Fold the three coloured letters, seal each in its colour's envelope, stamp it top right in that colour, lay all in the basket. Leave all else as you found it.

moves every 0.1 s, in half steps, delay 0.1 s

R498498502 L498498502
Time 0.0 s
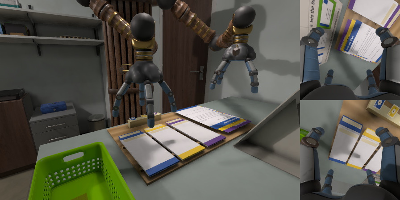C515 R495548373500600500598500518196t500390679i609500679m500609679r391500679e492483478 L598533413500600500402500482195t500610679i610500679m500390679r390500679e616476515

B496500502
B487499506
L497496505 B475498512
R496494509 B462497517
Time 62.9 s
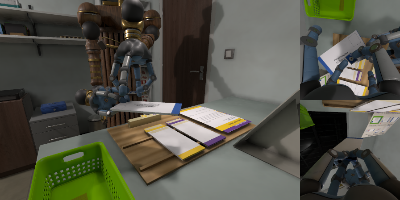C515 R476543380582496444537428559005t500488677i511498677m499513677r488502677e397560521 L484531369498597475401501513023t500522662i616500677m501479662r384500677e474499484

Rt493531475 L467530478498516502500
Rt493531475 L474524482498514502500
Rt493532475 L482516491498510500500
Rt493532475m520462467 L492508500
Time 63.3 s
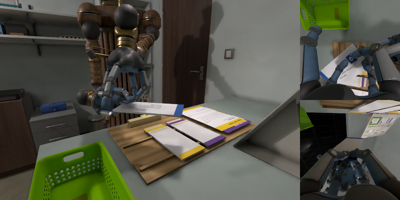C515 R477543380583497444537427558005t500488677i511498677m499513677r488502677e397560521 L477538363494597475403501525023t500522662i616500677m501479662r384500677e475496482

Rt493532475 Lm500504498r499500499
Rt493532475 Lt500498499i504500498m500502499r495500497
Rt493532475 L501500504498500502500i509500496r491500495
Rt493532475 Li511500495r489500494
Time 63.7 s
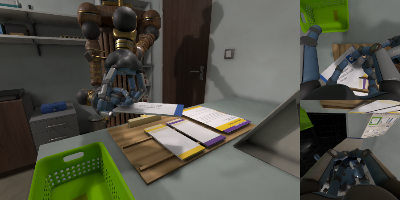C515 R477543380583497444537427558005t500488677i511498677m499513677r488502677e397560521 L476539363494597475404501527023t500522662i616500676m501478662r383500676e475496482

R502498502t493532475 Li510500495r491500495
Rt493532475 Lr493500496
Rt493532475 Li504500497
Rt493532475
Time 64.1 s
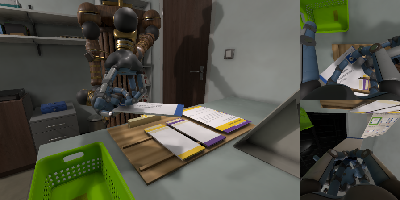C515 R477544380583497444537427558005t500488677i511498677m499513677r488502677e397560521 L476539363493596475404500527023t500521662i628500671m501478662r372500670e475497482

Rt493532475 L498506502502498498500
Rt493532475 L498514500504498497500
Rt493532475 L498514502504498499500
Rt493532475 L500510502
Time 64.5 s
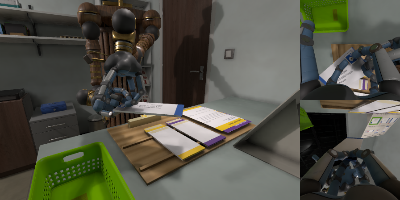C515 R477543380583497444537427558005t500488677i511498677m499513677r488502677e397560521 L476541363495597476404501526023t500521662i630500669m501478662r370500669e475496482

Rt493532475 L501506504
Rt493532474
Rt493532474
Rt493532474
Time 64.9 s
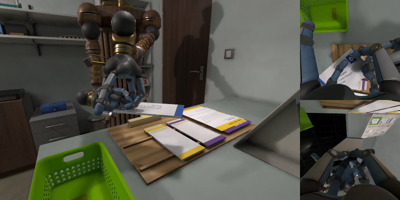C515 R477544380583497444536427558005t500488677i511498677m499513677r488502677e397560521 L476543363495597477403501526024t500521662i630500669m501478662r370500669e476496482

Rt493532474 Li499500501m500504498
Rt493532474 Li497500502r502500502
Rt493532474
Rt493532474 Lt500499499i499500500m500501499r501500500
Rt493532474 Lt500501500i502500499m500499500r499500499
Rt493532474 Lt500502500m500498500
Rt493532474 Lt500503500i502500499m500497500
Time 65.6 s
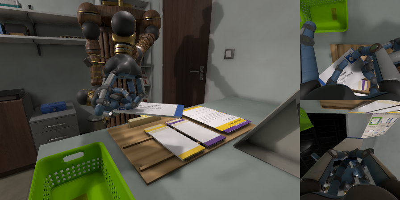C515 R477544380583497444536427558005t500488677i511498677m499513677r488502677e397560521 L476543363495597477403501526024t500521662i629500670m501478662r372500670e476496482

Rt493532474
Rt493532474 Lt500503501m500497501
Rt493532474
Rt493532474 Lm500497501
Rt493532474 L503492504496502503500
Rt493532474 L505484507494502501500t500502501
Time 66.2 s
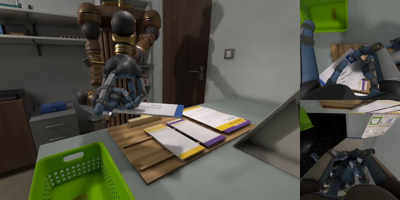C515 R477544380583497444537427558005t500488677i511498677m499513677r488502677e397560521 L476543363495597477403501526029t500524661i630500669m501475662r370500669e476496482

Rt493532474i464521469 L512482508495502495500t500501501i502500499m500499501r498500499
Rt493532474 L514486508496500489500i508500494m499501500r491500494
Rt493532474 L511492504496500491500i511500492m499501500r488500492
Rt492532474 L503496504i511500492r489500492
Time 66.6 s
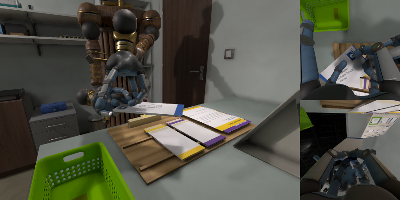C515 R477543380583497444537427558005t500488677i511498677m499513677r488502677e397560521 L478540363498596473404505527033t500526663i633500668m501473663r367500668e475499484

Rt492532474 Li508500494r493500494
Rt492532474 Li504500496r496500496
Rt492532474 L503498504500500498500r498500498
Rt492532474 L511500502499500492500i503500497r495500496
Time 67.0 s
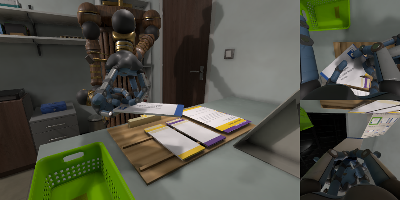C515 R477544380583497444537427558005t500488677i511498677m499513677r488502677e397560521 L478540363499596472404507527032t500526663i644500659m500474663r358500661e474499484

Rt492532474 L516502501496500489500r495500496
Rt492532474 L513506502496500491500i505500496
Rt492532474 L507510503i505500496
Rt492532474 L503510504i503500497
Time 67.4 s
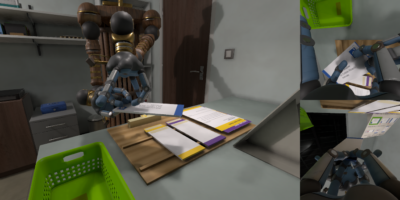C515 R477544380583497444537427558005t500488677i511498677m499513677r488502677e397560521 L481541363505595471405514527032t500526663i644500660m500474663r355500658e475501485

Rt492532474 L503508504i501500499
Rt492532474 L503506504i501500499
Rt492532474 L503500504
Rt492532474 L501486504
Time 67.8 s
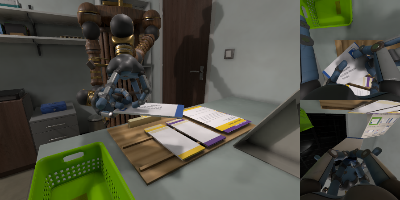C515 R477544380583497444536427558006t500488677i511498677m499513677r488502677e397560521 L481542363506595471405514527031t500525662i644500659m500474663r355500659e475502485

Rt492532474 L501466504e494480491
Rt492532474 L515438503498500502500t500501501e497470484
Rt492532474 L533416502497500507500
Rt492532474 L556416506490500514500
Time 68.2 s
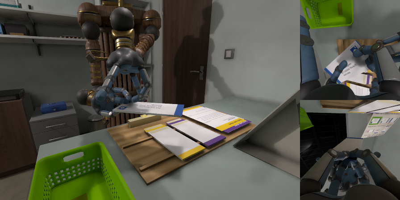C515 R477543380583497444536427558005t500488677i511498677m499513677r488502677e397560521 L482535363505595470405513527032t500526663i644500659m500474663r355500659e474499484

Rt492532474 L567426512488502521500
Rt492532474 L563444512488502521500
Rt492532474 L549456509489500516500
Rt492532474 L524476508
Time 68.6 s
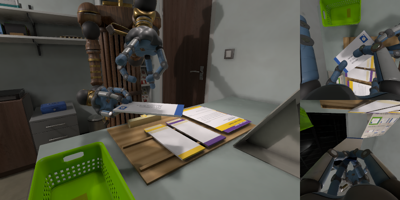C515 R477543380583497444537428558005t500488677i511498677m499513677r488502677e397560521 L494519364492592462404503527032t500526663i644500659m500474663r355500659e478499483

Rt492532474 L507490503498500502500
Rt492532473i464521468
Rt492532473
Rt492532474
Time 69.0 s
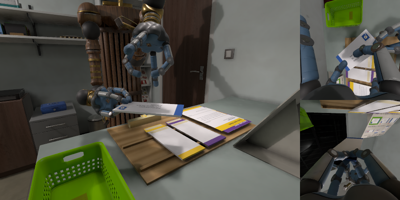C515 R477544380583497444537427558005t500488677i511498677m499513677r488502677e397560521 L497516364489591460404500527032t500526663i644500659m500474663r355500659e479499482

Rt492532474
Rt492532474 Le511500496
Rt492532474 Le526506495
Rt492532474 Le534510498
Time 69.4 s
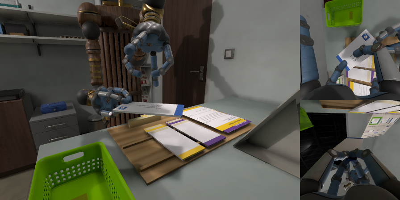C515 R477544380583497444537427558005t500488677i511498677m499513677r488502677e397560521 L497516364489591460404500527032t500526663i644500659m500474663r355500659e480499482

Rt492532474 Le540510497
Rt492532474 Le540508497
Rt492532474 Le536506497
Rt492532474
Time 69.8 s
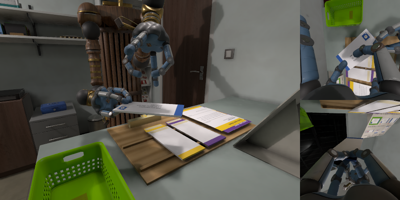C515 R477544380583497444537427558005t500488677i511498677m499513677r488502677e397560521 L497516364489591460404500527032t500526663i644500659m500474663r355500659e487502482

Rt492532474
Rt492532474
Rt492532474
Rt492532474
Rt492532474
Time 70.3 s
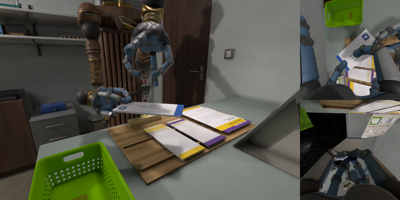C515 R477544380583497444537427558005t500488677i511498677m499513677r488502677e397560521 L497516364489591460404500527032t500526663i644500659m500474663r355500659e489503482

Rt492532474 Lt500504503i500500499m500495504r501500500
Rt492532474 Lt500524514i491500507m500476514r509500507
Rt492532474 Lt500552519i478500514m500450519r522500514
Rt492532474 Lt500565513i477500514m500431513r523500514
Rt492532474 Lt500556501i477500510m500439502r523500510
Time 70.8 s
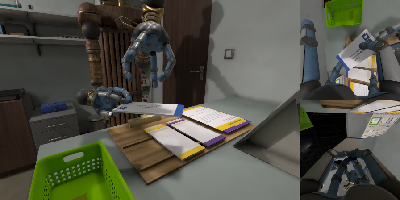C515 R477544380583497444537427558005t500488677i511498677m499513677r488502677e397560521 L497516364489591460404500527104t500564681i628500671m500440681r372500672e489503482

Rt492532474 Lt500534496i486500505r514500505
Rt492532474
Ri465522468r538478466
hold
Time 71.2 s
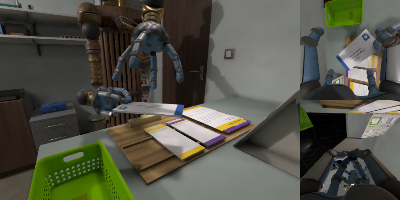C515 R477544380583497444537427558005t500488677i511498677m499513677r488502677e397560521 L497516364489591460404500527195t500609679i610500678m500391679r390500679e489503482

Lt500499500i499500500r501500500
L510500519497500496500t500489500i493500500m500506500r507500500
Rt492532474i464521468 L524504538492498491500t500487500i488500500m500511500r512500500
R494496491500506502500t492532474 L538510560485498485500t500490500i488500500m500511500r512500500
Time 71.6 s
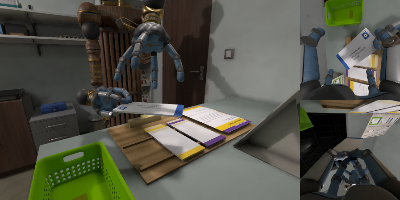C515 R477544380583497444537427558005t500488677i511498676m499513677r488502677e397560521 L499516366491590458404503527189t500603679i605500679m500395679r395500679e489504483

R482492471503518504500t492532474 L547512577482502479500t500494500i488500500m500511500r511500500
R470490451505528507500t492532474 L553514586480508471500t500495500i488500500m500511500r512500500
R463490432506536509500t492532474 L555514585481516465500t500496500i488500500m500511500r512500500
R459488424506540509500t492532474 L552516582483524465500t500494500i488500500m500511500r512500500
